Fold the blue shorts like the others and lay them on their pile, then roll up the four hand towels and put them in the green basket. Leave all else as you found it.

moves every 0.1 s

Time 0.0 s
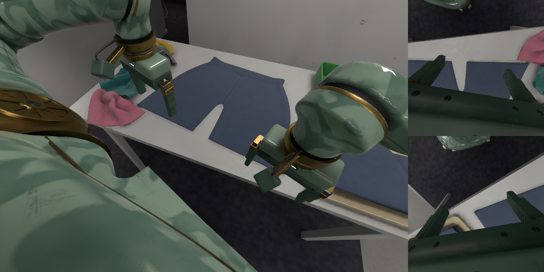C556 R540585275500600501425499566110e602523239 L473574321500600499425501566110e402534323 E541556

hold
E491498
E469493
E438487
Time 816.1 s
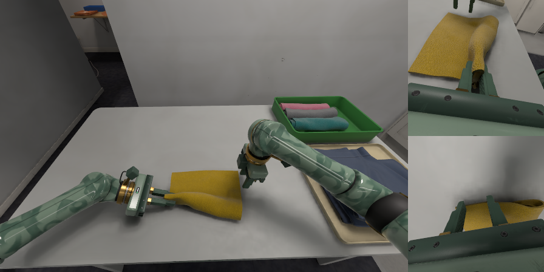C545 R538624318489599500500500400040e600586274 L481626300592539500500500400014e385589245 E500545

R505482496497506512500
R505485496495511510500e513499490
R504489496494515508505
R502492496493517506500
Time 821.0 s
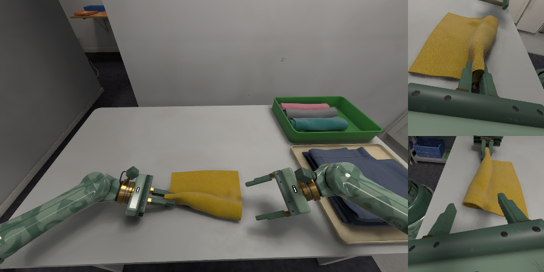C545 R536613295412547497484476596079e629579239 L481626300592539500500500400014e385589245 E500545

R496503496484510503500
R496503497485509503500
R497502498488507503500
R498501498492505502500
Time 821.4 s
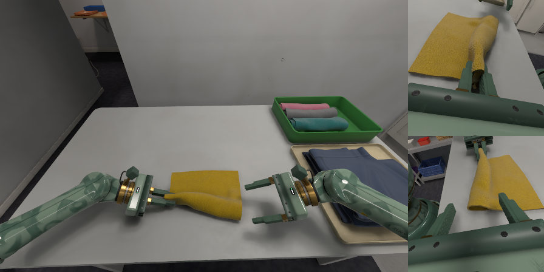C545 R535614293410543499498497600082e629580237 L481626300592539500500500400014e385589245 E500545

R499501499496503501500
hold
hold
hold
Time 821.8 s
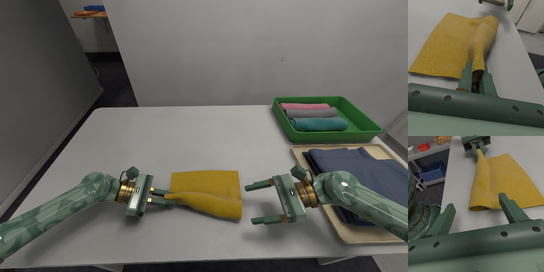C545 R535614293409542500500500600082e629580237 L481626300592539500500500400014e385589245 E500545

R494500499500501500500
R489501499500503500500
R484502500501506501500
R481505501501508501500
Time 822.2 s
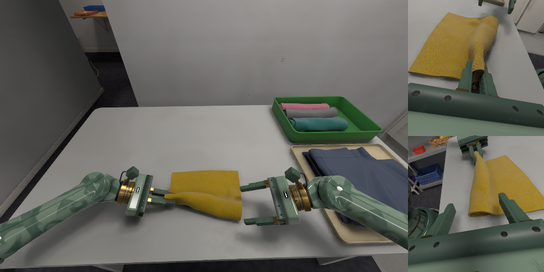C545 R530615293409541506506500600082e628581237 L481626300592539500500500400014e385589245 E500545

R480508501501508501500
R481511502500507502497
R486515501500506502500
R492518501500504501500
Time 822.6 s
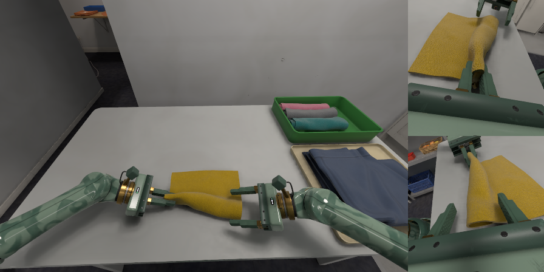C545 R523621294409539515516500599079e624587236 L481626300592539500500500400014e385589245 E500545

R497516500
R499512500
R500506500
hold
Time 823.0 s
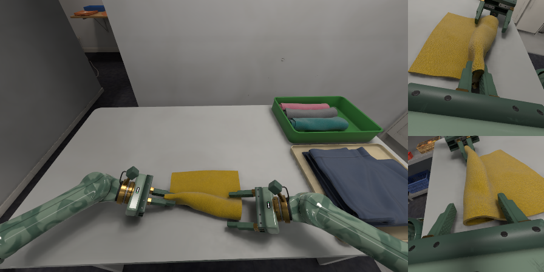C545 R522625294409539515517500599079e622590235 L481626300592539500500500400014e385589245 E500545

hold
R500500500500500500487
hold
hold
hold
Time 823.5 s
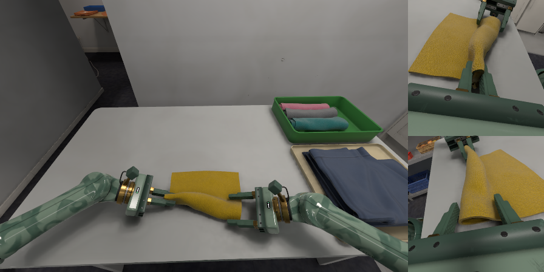C545 R522625294409539515517500599066e622590235 L481626300592539500500500400014e385589245 E500545

R500499500500500500490
R500499500500500500490
R500500499500500500497
hold
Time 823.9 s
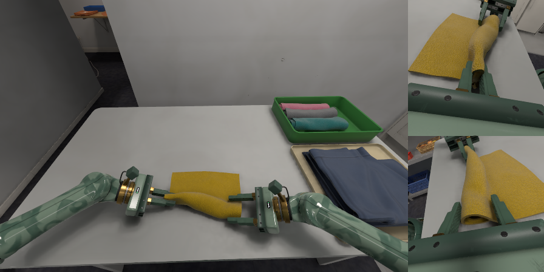C545 R522625294409539515517500599053e622590235 L481626300592539500500500400014e385589245 E500545

R500500500
hold
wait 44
R500500500500500500490
R500500500500500500490
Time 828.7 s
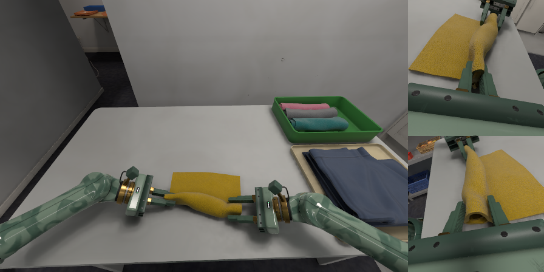C545 R522625294409539515517500599043e622590235 L481626300592539500500500400014e385589245 E500545

R500500500500500499497
hold
hold
R500499499
